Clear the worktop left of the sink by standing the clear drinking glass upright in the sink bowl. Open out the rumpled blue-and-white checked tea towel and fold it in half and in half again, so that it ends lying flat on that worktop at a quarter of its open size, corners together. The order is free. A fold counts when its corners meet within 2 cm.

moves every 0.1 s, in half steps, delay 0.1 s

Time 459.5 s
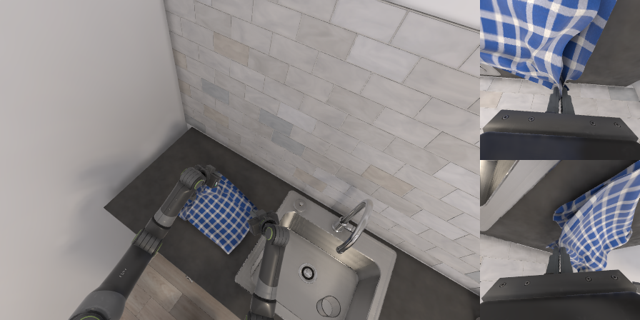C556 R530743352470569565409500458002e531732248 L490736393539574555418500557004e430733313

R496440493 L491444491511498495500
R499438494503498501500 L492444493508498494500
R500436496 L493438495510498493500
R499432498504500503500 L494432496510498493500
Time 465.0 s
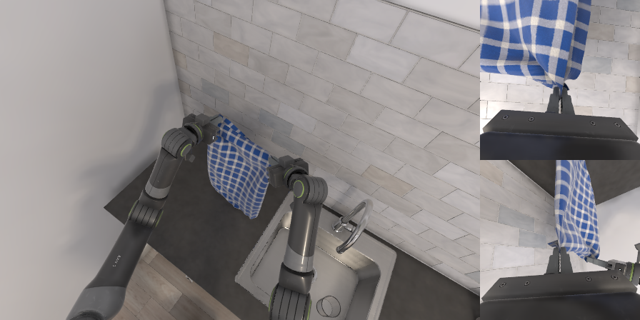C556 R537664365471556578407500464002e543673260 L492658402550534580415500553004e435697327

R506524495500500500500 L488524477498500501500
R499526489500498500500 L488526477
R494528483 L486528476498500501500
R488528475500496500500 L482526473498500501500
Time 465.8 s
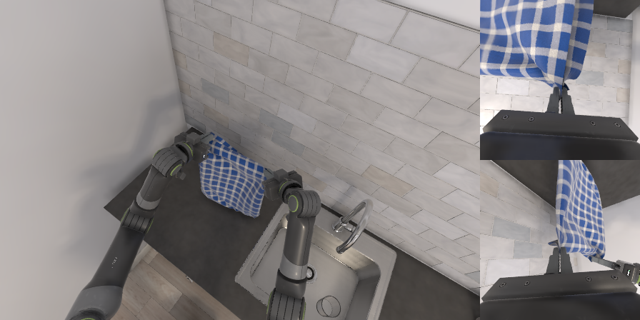C556 R534675358467556576408501460002e544689260 L485670391549538578415500553004e425709325

R473518455498492501500 L474518457495500503500
R470520452497492499500 L471518454494500505500
R468522449497492499500 L468520449494500505500
R467526447497490499500 L465526448493500504500
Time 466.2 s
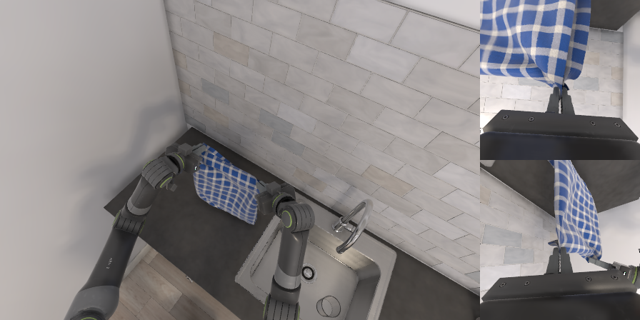C556 R527680349464558573411500455002e543700259 L478675382548543577415500553004e417712324

R466530450497490499500 L468528449491500504500
R470534452497490499500 L470534452492500506500
R471540454496488497500 L471540454492500506500
R473546453496488497500 L471544454492500506500
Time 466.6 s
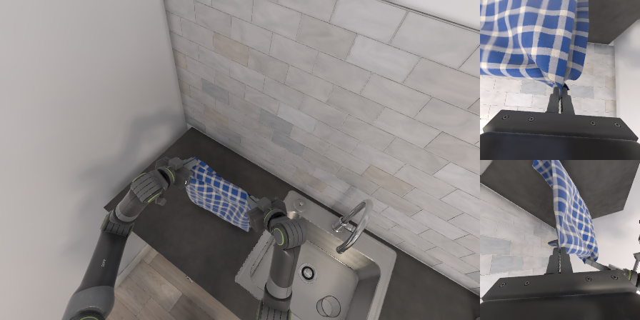C556 R520687338459559569414500449002e539712256 L471683371546549574415500553004e407715323

R471548454497490499500 L472546456490500507500
R475548459497490499500 L475546459489500505500
R477546462496490497500 L477546462491500504500
R481544467496490497500 L480544468492500506500
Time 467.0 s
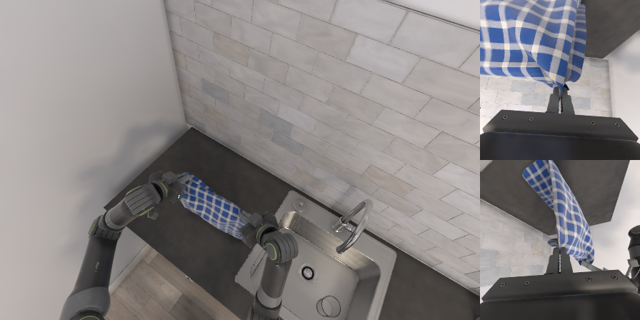C556 R514698329454561565418500442002e533723253 L465693362544556571415500552004e397719319

R483544470496492497500 L483542470490500507500
R484544472496492497500 L484542472490500507500
R486540476496492497500 L485538474490500507500
R492524484 L491522482
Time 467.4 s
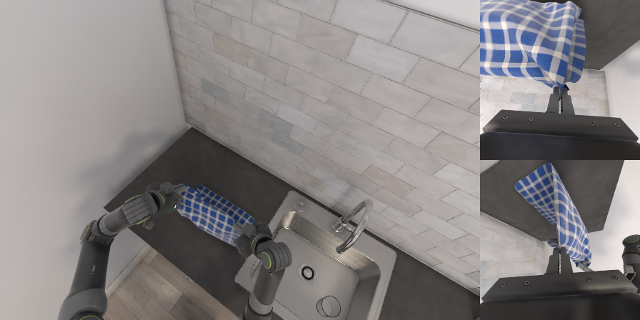C556 R510709324452564560422500437002e527732249 L461703356541563566415500553004e390722315

hold
L501498497
hold
hold
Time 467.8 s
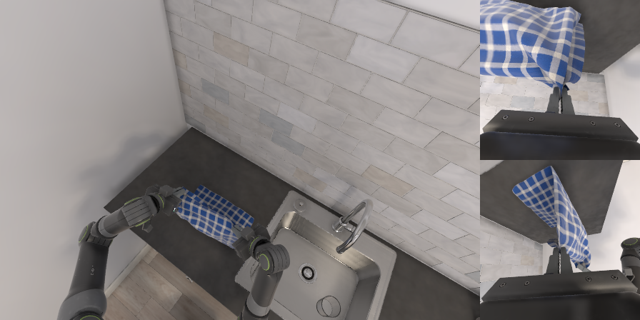C556 R510711323451564559423500436002e525734248 L461705355540564565415500553004e389723314

hold
hold
R501498497 L499498498
hold
R501498497
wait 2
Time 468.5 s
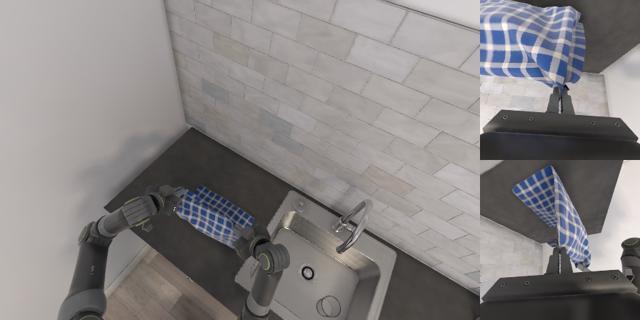C556 R510711323451564559423500436002e525734248 L461705355540564565415500553004e389723314

R490518480504488503500 L488518481500502500500
R479540466507480505500 L477538467502504499500
R473546464508478507500 L474546461504504498500
R474544466506478508500 L476546465504504498500
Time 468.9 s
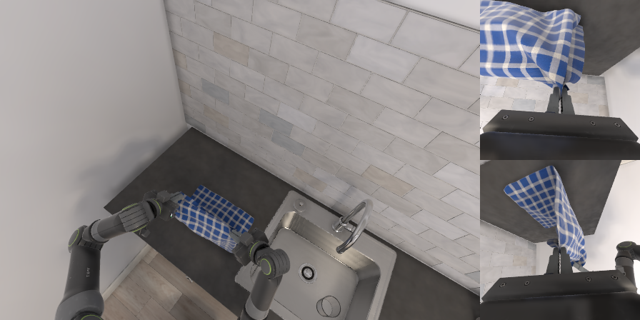C556 R507717319444561556429501429002e523738245 L458711351542563565416500554004e381723311

R482546473504478504500 L481546476
R492546484503482501500 L488546486498502501500
R502544499500488500500 L501544502496502504500
R509542513497492499500 L512540519492500506500
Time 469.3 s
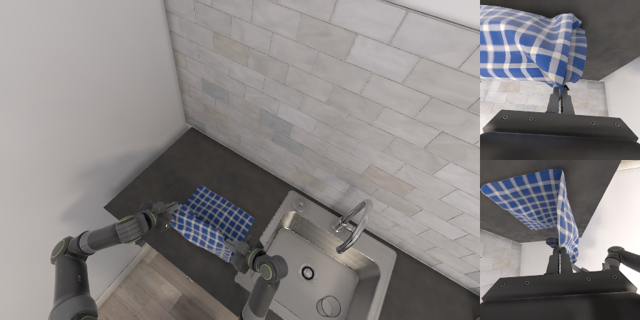C556 R503727315435558549441501420002e520745239 L454722347543563564417500556004e370726302

R519534529496500496500 L521536534488498508500
R527528540494508492500 L528534544488500508500
R531530545496512491500 L533532548488500508500
R531532545496514491500 L533534548489500510500
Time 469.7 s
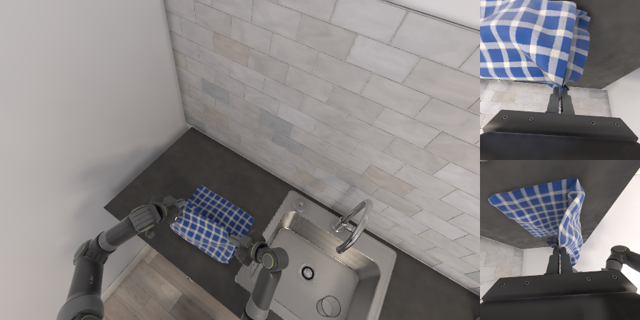C556 R508735323437562547439500420002e523744240 L459731356540571558417500556004e383737302

R530532543495516494500 L531536545491500509500
R528532540495518494500 L529538541490500507500
R526534539495518494500 L527538540490500507500
R526536539496518496500 L527542542492500506500
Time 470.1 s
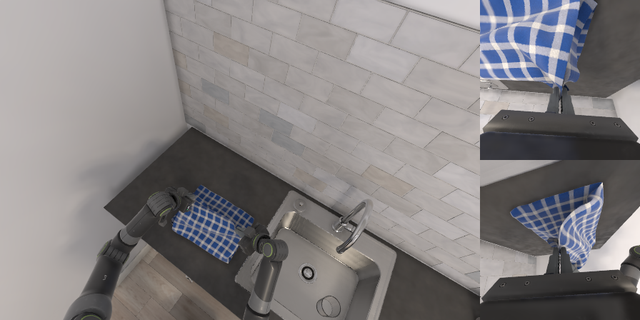C556 R514743333447567552430500428002e525741242 L466740367535578552417500556004e399742304

R526536539497518495500 L527546542492500506500
R524536535496518493500 L526546539492500506500
R521534530496516496500 L521542530494498505500
R520532526496512497500 L517540525496498504500
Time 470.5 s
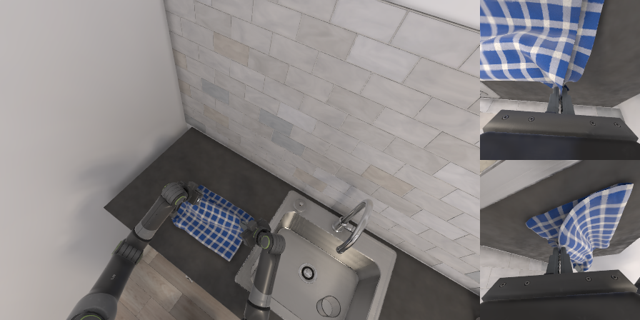C556 R519752342456571556421500438002e526739244 L472751377531583546417500556004e411743306

R518530522499510498500 L515538522497500504500
R517530521499510498500 L514540520496500504500
R517530521499510498500 L514540520496500504500
R516528519497508499500 L513536518496500502500
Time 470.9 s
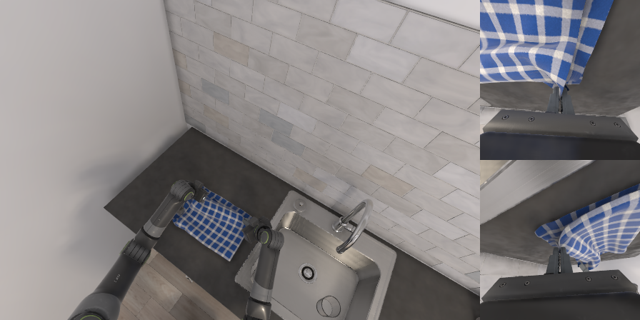C556 R523759348462572558417500444002e528736246 L475760382528586542417500556004e418744306

R509516509499506498500 L509522509498500501500
R503502501 L503504501
hold
R499496494
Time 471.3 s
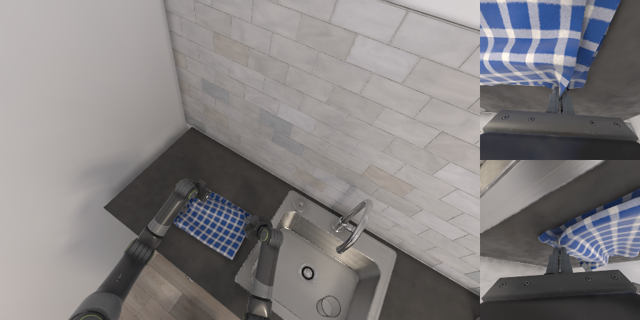C556 R525763351464573558415501447002e528734247 L477765385528587541417500556004e421743306

hold
hold
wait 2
L500496500
hold
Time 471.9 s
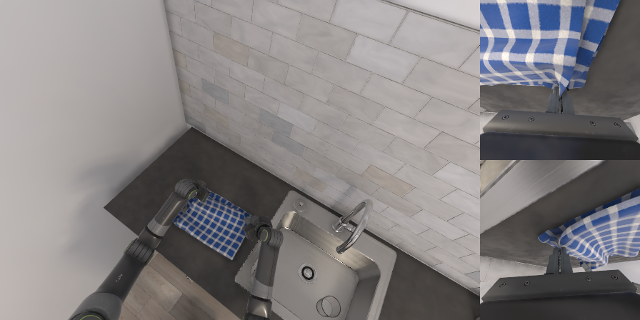C556 R525762351464573558415501447002e528734247 L477764385528587541417500556004e421743306

L501498497
hold
hold
R501502497 L503504501498500501500
R501506497 L505510506496500502500
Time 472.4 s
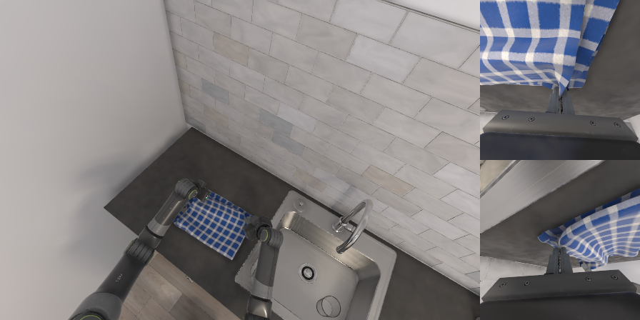C556 R525762351464573558415501447002e528734247 L477765385528587541417500556004e422743306

R501506497 L506514508497500504500
R501508497 L505514506497500504500
R501506497 L504512503
R501504497500500500500 L502510499500500500512
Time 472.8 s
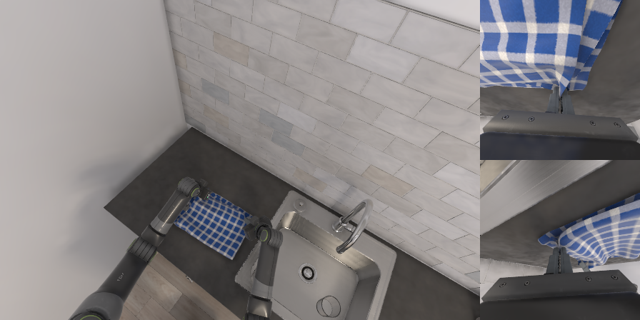C556 R525764351464573558415501447002e528734247 L478768387526588539417500556004e424741307

R500502496 L501508497
hold
hold
hold
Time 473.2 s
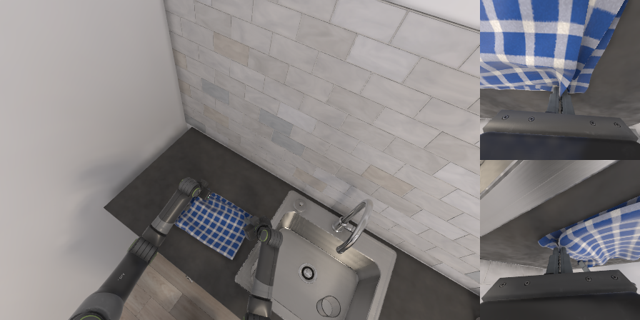C556 R525765351464573558415501447002e529734247 L478770388526588539417500556009e425742307

hold
hold
hold
R500498496
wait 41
L500496496500500500513
hold
hold
hold
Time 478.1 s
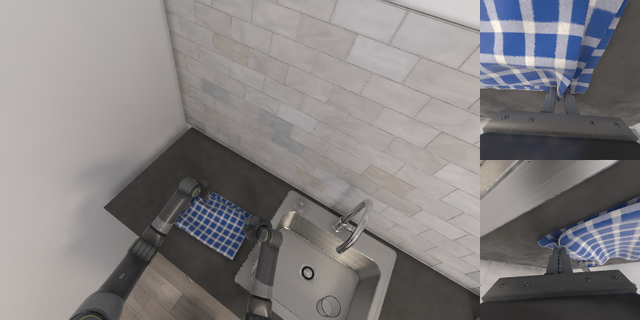C556 R525765351464573558415501447002e529734247 L478770388526589539417500556016e425742307

hold
hold
L501498497500500500509
hold
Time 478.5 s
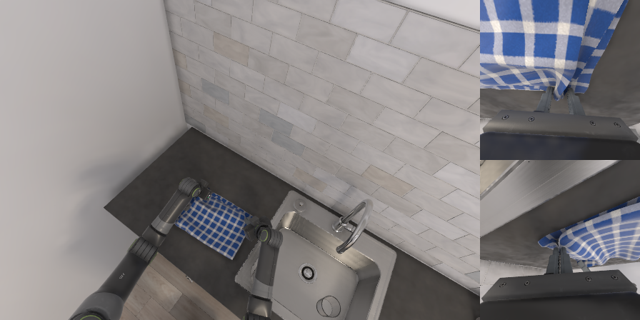C556 R525765351464573558415501447002e529734247 L478770388526589539417500556036e425742307

L501494497500500500504
L499474498
L498454501502500499505
L496448504
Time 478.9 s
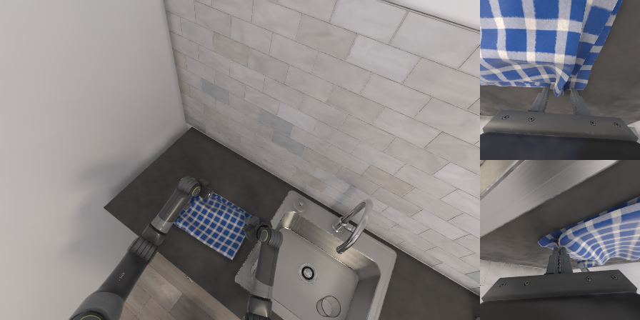C556 R525765351464573558415501447002e529734247 L478766388526588539417500556047e425741308

L490452507502504499506
L483462511508516494500
L478478513512526488507
L471488514513530485500
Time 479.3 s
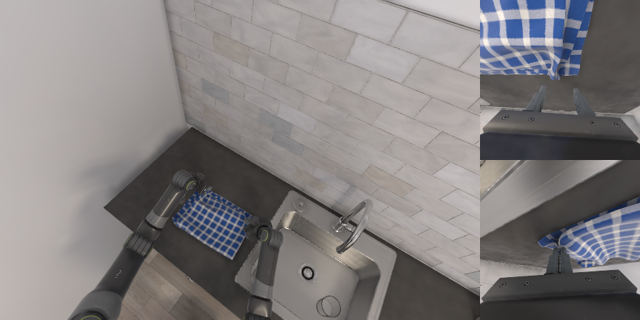C556 R525765351464573558415500447002e529734247 L476758390532586540422501562059e421737311

L470492512514530484506
L470496512515530486500
L472498511513530487503
L475502508512530483500
